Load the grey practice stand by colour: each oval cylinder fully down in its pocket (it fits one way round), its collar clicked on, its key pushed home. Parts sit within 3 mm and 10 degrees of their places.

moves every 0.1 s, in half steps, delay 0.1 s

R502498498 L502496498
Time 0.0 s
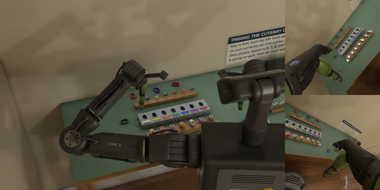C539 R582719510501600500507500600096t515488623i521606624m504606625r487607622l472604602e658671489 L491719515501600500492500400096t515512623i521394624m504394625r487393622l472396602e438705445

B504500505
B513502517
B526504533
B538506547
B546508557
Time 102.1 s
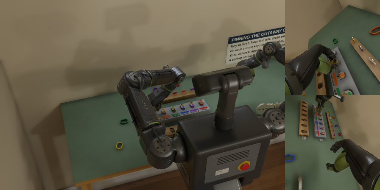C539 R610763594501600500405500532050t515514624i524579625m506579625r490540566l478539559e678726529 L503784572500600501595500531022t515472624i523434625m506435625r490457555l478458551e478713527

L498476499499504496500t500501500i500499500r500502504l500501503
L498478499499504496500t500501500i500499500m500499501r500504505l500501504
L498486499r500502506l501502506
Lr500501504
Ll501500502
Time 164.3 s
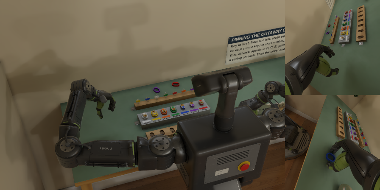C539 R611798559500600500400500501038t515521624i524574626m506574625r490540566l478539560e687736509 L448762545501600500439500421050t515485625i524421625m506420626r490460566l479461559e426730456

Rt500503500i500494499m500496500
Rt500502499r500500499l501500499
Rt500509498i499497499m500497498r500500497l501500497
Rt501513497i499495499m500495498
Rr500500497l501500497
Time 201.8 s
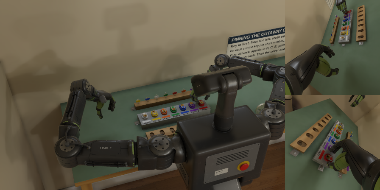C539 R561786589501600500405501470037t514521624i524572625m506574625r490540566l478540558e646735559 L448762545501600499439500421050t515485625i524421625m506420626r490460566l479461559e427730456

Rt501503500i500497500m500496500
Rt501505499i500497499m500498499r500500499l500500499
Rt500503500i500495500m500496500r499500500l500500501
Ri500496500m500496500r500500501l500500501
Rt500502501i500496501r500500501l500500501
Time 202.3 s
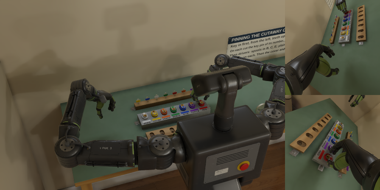C539 R561786590501600500405501470025t515527624i524566625m506568625r490540566l479539559e646735559 L448762546501600499439500421050t515485625i524421625m506420626r490460566l479461559e427730456

Rt500503500i500496500m500495500
Rt500504500i500497500
Rt500502500m500499500
Rt500506499i499496499m500499499r500500498l500500498
Rt500501500i500499500m500499500r500500499l501500500
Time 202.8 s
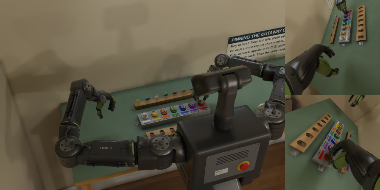C539 R561786590501600500405501470016t515531624i524561625m506563625r490540566l479539559e646735559 L448762546501600499439500421050t515485625i524421625m506420626r490460566l479461559e427730456

Rt500505499i500498499m500497499r500500498l500500499
Rt499500500i500501500m500500501r500500501l500500501
Rt500499500i500502500
Rt500498501m500501501
hold
R503504497499500502500
R503508497
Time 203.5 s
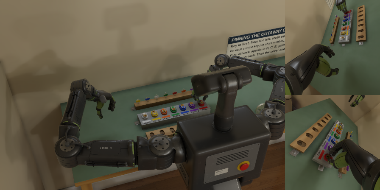C539 R561786590501600500405501470015t515532624i524562625m506562626r490540566l478539560e646735559 L448762546501600499439500421050t515485625i524421625m506420626r490460566l479461559e427730456

R502512499499500504500
R502514499498500506500
R504516499498500506500
R504520499498500506500
R504526499496500505500
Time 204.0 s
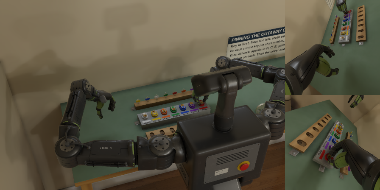C539 R561788590496600499405496470016t515531625i524562625m506562625r490540566l478539560e647738558 L448762545501600500439501421050t515485625i524421625m506420626r490460566l479461559e427730456

R504530499496500505500
R506536500496500505500
R506540500497500503500t500503499
R504542499
R504542499496500499500t500507499i500498500m500499501r500500499
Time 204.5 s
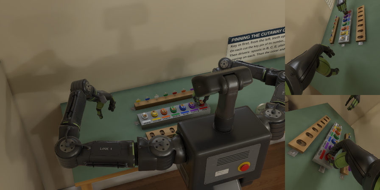C539 R561789589490599498405490470016t515531624i524562625m506562624r490540566l478539560e649740557 L448762545501600500439501421050t515485625i524421625m506420626r490460566l479461559e427730456

Rt502516496i499494498m500495499r500500497l501500498
Rt503527490i498488496m499489496
R502538499t504531487i498485494m499486494e495504503
R501520498t503523491i498489496m499490496
R500496500497498495500t501508498i499496499m500497500r500500501l500500501
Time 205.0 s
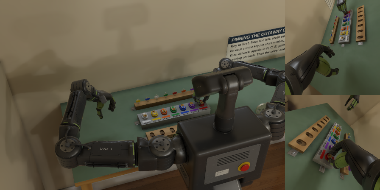C539 R561789590490599498405489471012t515534623i524561625m506561624r490540564l479539558e649739557 L448762545501600500439501421050t515485625i524421625m506420626r490460566l479461559e427730456

R497464503500500487500t500498501i500501500m500502501r500500502l500500502
R495436511505506485500t500496501i500502500m501502501
R491440516504528487500
R493464523502554492500r500500501e508460494
R492480533501570498500t500499500
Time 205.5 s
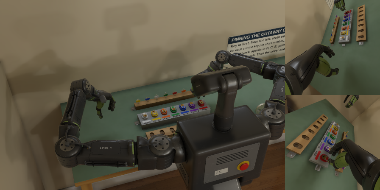C539 R560779593500600500401500484017t515531624i523563625m507563625r490540566l479539560e647730558 L448762545501600499439500421050t515485625i524421625m506420626r490460566l479461559e426730456

R490486539500576500500
R487486542499578502500
R487486542501578502500
R487488544502578501500
R487488542500576500500e463462512
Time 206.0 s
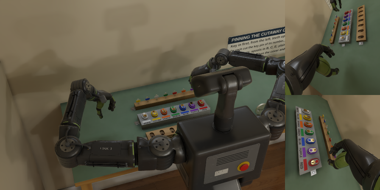C539 R557776604500600500415500552018t515530624i523563625m507563625r490540566l479539560e645722558 L448762546501600499439500421050t515485625i524421625m506420626r490460566l479461559e427730456

R488490538500578500500e454462513
R490494533500576500500e450470514
R491502529500564500500
R494510525502546501500
R497528516500524500500
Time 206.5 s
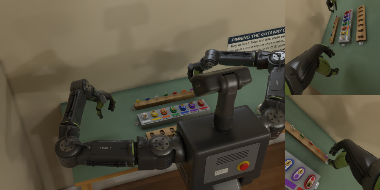C539 R553775614500600500463500593018t515530624i523563625m507563625r490540566l479539560e633716562 L448762545501600499439500421050t515485625i524421625m506420626r490460566l479461559e427730456

R499536510
R501526504500502500500
hold
hold
hold
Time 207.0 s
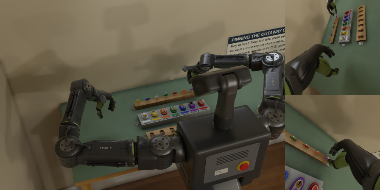C539 R553781616500600500470500595018t515530624i523563625m507563625r490540566l479539560e631718563 L448762546501600499439500421050t515485625i524421625m506420626r490460566l479461559e427730455

R502512499
R502526499
R501532496
R501526498
R501516498
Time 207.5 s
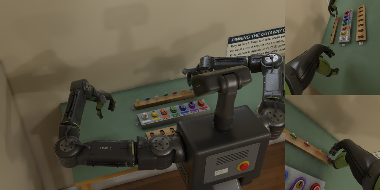C539 R552786616500600500470500595018t515530624i523563625m507563625r490540566l479539560e631722564 L448762546501600499439500421050t515485625i524421625m506420626r490460566l479461559e427730456

hold
hold
Rt500505500i500496500m500496500
hold
Rt500505500i500496500m500496500
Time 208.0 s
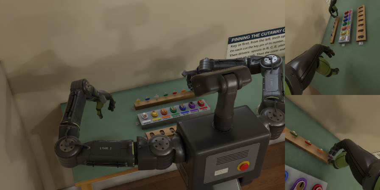C539 R552788616500600500470500595012t515534624i523561625m507560625r490540566l479539560e631722564 L448762545501600499439500421050t515485625i524421625m506420626r490460566l479461559e427730456

Rt500504500i500496500m500496500
Rt500504500i500496500m500496500
Rt500504500i500496500m500495500
Rt500504500i500496500m500495500
Rt500504500i500496500m500495500
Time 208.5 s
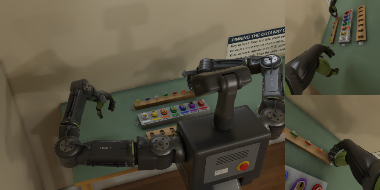C539 R552788616500600500470500595001t515538625i524555625m507554625r490540566l479539560e631722564 L448762545501600499439500421050t515485625i524421625m506420626r490460566l479461559e427730456

Rt500499500m499500500
Rt501508497i499497499m499497498r500500499l500500499
Rt502516493i499495497m499494496r500500497l500500497
Rt502522491i498493496m499491495
Rt502520492i498492496m499491495r500500497
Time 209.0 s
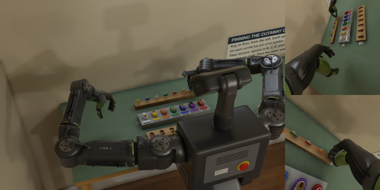C539 R552788616500600500470500595000t515541624i523554625m506554625r490540563l479539557e631722564 L448762546501600499439500421050t515485625i524421625m506420626r490460566l479461559e427730456

Rt502518493r500500497l501501498
Ri498491497r500500497l501501498
Rr500500497l501501498
Rr500500497l500500498
R502494499
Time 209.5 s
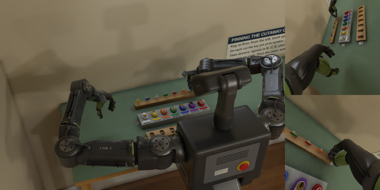C539 R552788616500600500470500595000t515540624i523554625m505553625r490540560l479540554e631722564 L448762546501600499439500421050t515485625i524421625m506420626r490460566l479461559e427730456

R502468499t502518493r500501498l500500498e501480496
R503440497499498502500e504466493
R500424485502494501500
R499428475500484500500r499501499l500501499
R497450468500460500500
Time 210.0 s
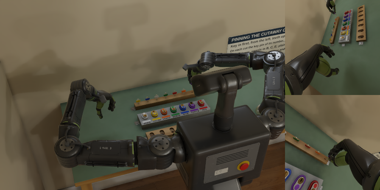C539 R552774613500600500465500594000t515541624i523554625m505553625r490541557l479541552e633715562 L448762545501600499439500421050t515485625i524421625m506420626r490460566l479461559e427730455

R498474464499436502500
R499490456499424502500t501518493r500501499l500501499
R496492451501420502500
R493492446501420502500e523520494
R494494444501420502500
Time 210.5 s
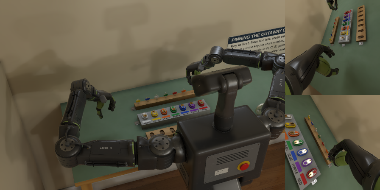C539 R551770601499600500414499551000t515541624i523554625m505553625r490542556l478542551e643719559 L448762546501600499439500421050t515485625i524421625m506420626r490460566l479461559e427730456

R494494444501420502500
R495496446499422502500
R495494448499424502500
R495494453499432502500
R496496465502450501500e481508509
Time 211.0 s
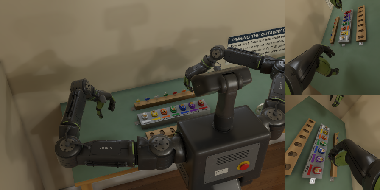C539 R549769587497600499401497483000t515541624i523554625m505553625r490542556l478542551e641727561 L448762546501600499439500421050t515485625i524421625m506420626r490460566l479461559e427730456

R498498479502470501500
R501498490500486500500
hold
hold
hold
R502498499
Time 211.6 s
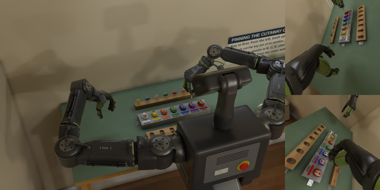C539 R548769584498600499405497469000t515541624i523554625m505553625r490542556l478542551e639727562 L448762546501600499439500421050t515485625i524421625m506420626r490460566l479461559e427730455

R503506505496498499500t501518493i498490496m500491496r500501499
R502518520489496495500
R501528523487496494500
R502530515493496496500
R503528503
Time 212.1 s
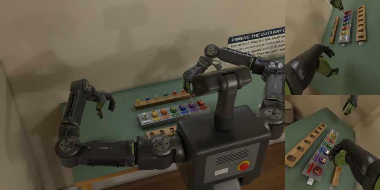C539 R548774588501600492406498467000t515540624i523554625m506553625r490543555l478542551e634731564 L448762546501600499439500421050t515485625i524421625m506420626r490460566l479461559e427730456

R502520499500500500500
R502516499
R502514499
R502510499
hold
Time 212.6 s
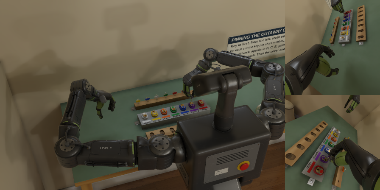C539 R548778588501600492406498467000t515540624i523554625m506553625r490543555l478542551e634733564 L448762545501600500439501421050t515485625i524421625m506420626r490460566l479461559e427730455

hold
hold
R504506501502500501500t503530484i497484492m499485491r500500501l501499501
R504510501t506544470i495476486m498478485
R502514501t508547467i496474485m498476484
R502518501m499476483
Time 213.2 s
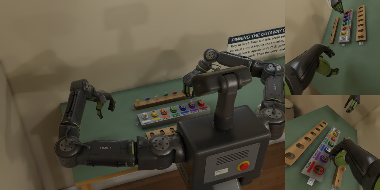C539 R548779588501600492406498467000t514542623i522554625m505553625r490543556l479541552e634733564 L448762545501600500439500421050t515485625i524421625m506420626r490460566l479461559e427730456

R504522499l500501499
R505526497501500498500r500500499e502502501
R505526497m497476484
R504524499
R504528499
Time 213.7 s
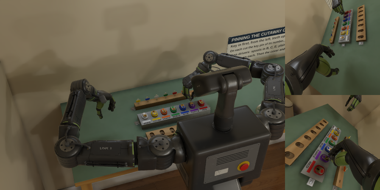C539 R548782589501600493406498467000t515542623i523553625m507553625r490543556l478542551e634734564 L448762545501600500439500421050t515485625i524421625m506420626r490460566l479461559e427730456

R504528499
R504526499
R504528499
R502528499
R504528499t509547465i495476486m497476484
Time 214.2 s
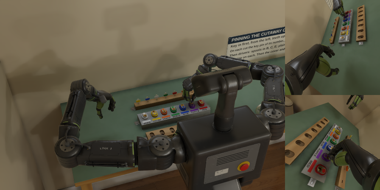C539 R548786588500600493406498467000t515542623i523553625m507553624r490543556l478542551e634736564 L448762545501600500439501421050t515485625i524421625m506420626r490460566l479461559e427730456

R504530499
hold
hold
R502514499
R502502499t505538477i496481490m498481489
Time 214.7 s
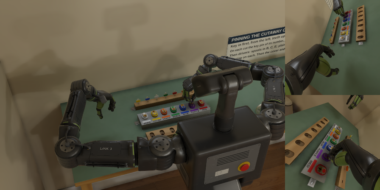C539 R548786588500600493406498467000t516542623i523554625m506553624r490543556l478542551e634736564 L448762545501600500439501421050t515485625i524421625m506420626r490460566l479461559e427730456

R502500499t501514495i499493498m499493497
Rt500499500i500501500m500501500
Rt500497500i500503500m500503500
Rt500496499i500505499m500505499
Rt500491500i500509500m500509500r500500503l500498504
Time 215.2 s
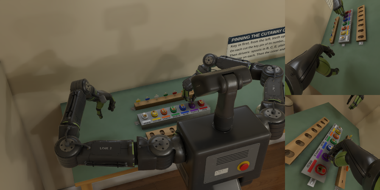C539 R548786588501600493406499467003t515538624i523557625m506556625r490543556l478542551e634736564 L448762546501600499439500421050t515485625i524421625m506420626r490460566l479461559e427730456

Ri500507500r500499504l500499503
Ri500504501m500504501r500498507l501498506
Rr500499504l500500503
Rr499500504l500500503
Rr500500502l500500502
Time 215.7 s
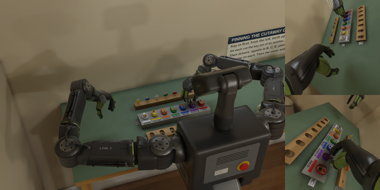C539 R548786588501600493406499467018t515530624i523564626m506563625r490541563l478540557e634736564 L448762545501600499439500421050t515485625i524421625m506420626r490460566l479461559e427730456

Rr500500502
Rr500500502
R502494499l500500501
R500468500506500502500r500499501
R494440500510502501500r500499501l501499501e502466499
R477436501510514501500e496460501
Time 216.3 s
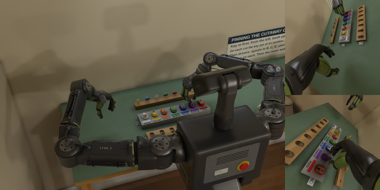C539 R547780589501600497405500467018t515530624i523564626m506563625r490540566l478540559e634732564 L448762546501600499439500421050t515485625i524421625m506420626r490460566l479461559e427730456

R457448504506530500500e485458502
R441466507504552499500
R429484512502570499500
R419488513502576501500
R412492513501576502500
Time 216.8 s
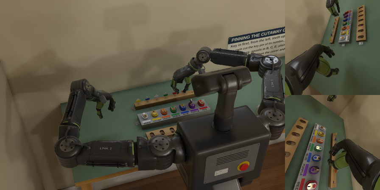C539 R531772592502600500402502517018t515530624i523564626m506563625r490540566l479539559e626721564 L448762546501600499439500421050t515485625i524421625m506420626r490460566l479461559e427730456

R408492514501578502500e406440499
R408492514499580502500e388442491
R407492516502582501500e372454482
R409494517502582501500e361474475
R425496513502580501500e370486467
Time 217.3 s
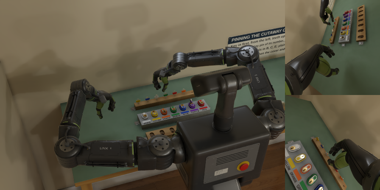C539 R505771596500600499439501579018t515530624i523564626m506563625r490540566l479539559e596708561 L448762545501600499439500421050t515485625i524421625m506420626r490460566l479461559e427730456

R447502509502572501500e388506468
R460516507502546501500e420534482
R467530505502518501500e447550495
R480544504e470556503
R491546502500500500500e484552506
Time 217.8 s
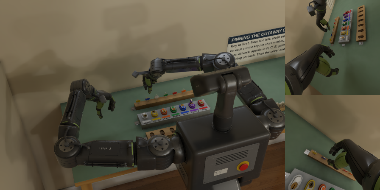C539 R494777598500600500470500595018t515530624i523564626m506563625r490540566l479539559e577716558 L448762546501600499439500421050t515485625i524421625m506420626r490460566l479461559e427730456

R498530499e493534504
R501510496
hold
hold
R502512499e498516501
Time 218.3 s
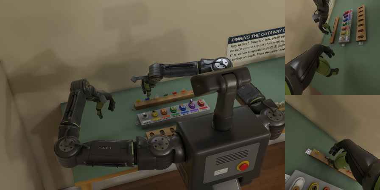C539 R493781598500600500470500595018t515530624i523564626m506563625r490540566l479539559e577720558 L448762545501600500439500421050t515485625i524421625m506420626r490460566l479461559e427730456

R502526499e496536505
R502530499e498544506
R503528497e501540504
R503516497
hold
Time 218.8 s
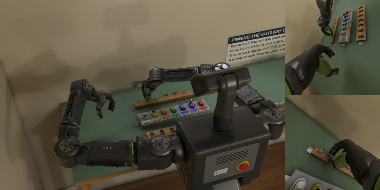C539 R493788597500600500470500595018t515530624i523564626m506563625r490540566l479539559e577729560 L448762546501600499439500421050t515485625i524421625m506420626r490460566l479461559e427730456

hold
Rt500504501i500495500m500495500
hold
Ri500494500m500495500
Rt499506500i500494500m500495500
Rt499506500i500494500m500495500
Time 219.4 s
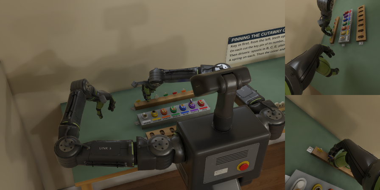C539 R493788597500600500470500595007t515535625i524557626m506557626r490540566l479539559e577729560 L448762546501600499439500421050t515485625i524421625m506420626r490460566l479461559e427730456

Rt500506500i500494500m500494500
Rt500506500i500495500m500495500
Rt501508497i499496498m500497498r500500499
Rt502516493i498493496m499494495r500500497l500500498
Rt502521490i497490495m499491494
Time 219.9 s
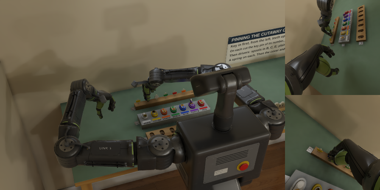C539 R493788597500600500470500595000t515539625i524553626m506554625r490540565l479539559e577729560 L448762546501600499439500421050t515485625i524421625m506420626r490460566l479461559e427730456

Rr500500497l501500497
Rt503520492i497489495m499490495r500500497
Rr500500497l501501497
R502482499r500500497e500506500
R502456499e504506501
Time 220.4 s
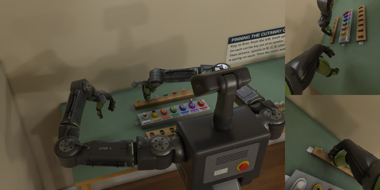C539 R493787597500600500470500595000t515540624i523553626m505553625r490540561l479540555e578729560 L448762546501600499439500421050t515485625i524421625m506420626r490460566l479461559e427730456

R507436496m500491496r500501497l500500498e510500503
R514424494
R524430490500486500500
R536452486501464502500t502520492r499501498l500501498
R548474481501444502500
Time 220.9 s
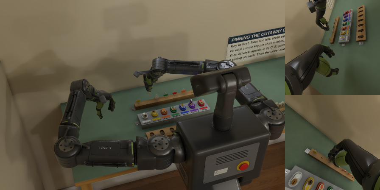C539 R497770595499600501458499591000t515540624i523553626m506553625r490541558l479540552e587725563 L448762545502600500439501421050t515485625i524421625m506420626r490460566l479461559e427730456

R561488479499432502500
R566494474499428502500r500502499l500501499
R569498471499428502500e600516509
R571498471500426500500
R571496471500426500500
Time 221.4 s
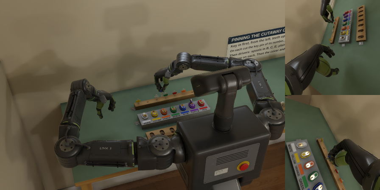C539 R515769589499600501411498546000t514540624i523553626m506553625r490543556l478542551e614730567 L448762545501600499439500421050t515485625i524421625m506420626r490460566l479461559e427731456

R571496471499426502500
R573500472499426502500
R567500472499430502500
R559498476498440499500
R545498482498456499500
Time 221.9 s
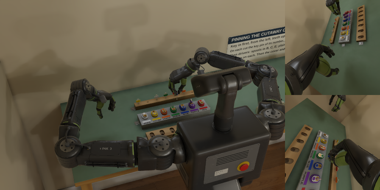C539 R533769582497600500401497484000t514540624i523553626m506553625r490543556l478542551e628737565 L448762546501600500439500421050t515485625i524421625m506420626r490460566l479461559e427730456

R527500487498470499500
R515500492498484499500
R507498496
hold
hold
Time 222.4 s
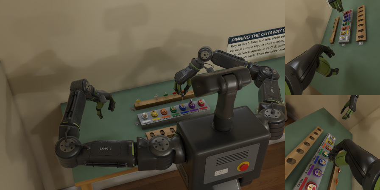C539 R536769581497600499405497470000t514540624i523553626m506553625r490543556l478542551e629739565 L448762545501600499439500421050t515485625i524421625m506420626r490460566l479461559e427730456

R503512511501502498500e496498501
R504528522502504499500e496504501
R505532518
R504530507
R502522501
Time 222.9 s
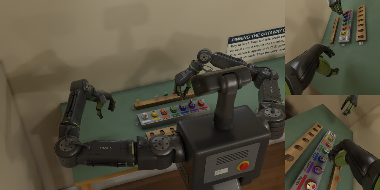C539 R537775584498600499404498472000t514540624i523553626m506553625r490543556l478542551e629741565 L448762546501600499439500421050t515485625i524421625m506420626r490460566l479461559e427730456

R502518499
R502514499
R502510499
R502506499
hold
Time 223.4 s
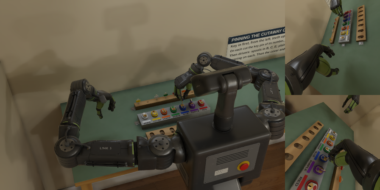C539 R536778584498600500404498472000t514540624i523553625m506553625r490543556l478542551e629742565 L448762545501600500439501421050t515485625i524421625m506420626r490460566l479461559e427730456

hold
R502508499t505532484i496483492m499484491r500500501l500500501
R502512501502500501500t508546469i494474486m498476484
R504516501t509549465i492474485m498475482
R504520499i490478487m498474482r500500499
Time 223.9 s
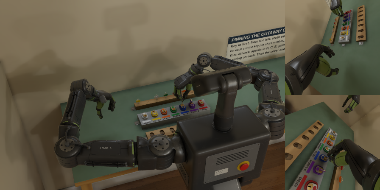C539 R536779584497600501404497472000t513541624i524551625m506553625r490543557l478542551e629743565 L448762545501600500439500421050t515485625i524421625m506420626r490460566l479461559e427730456

R504524499i492476486
R504526499l501500499
R506530502
R506534502
R506538500
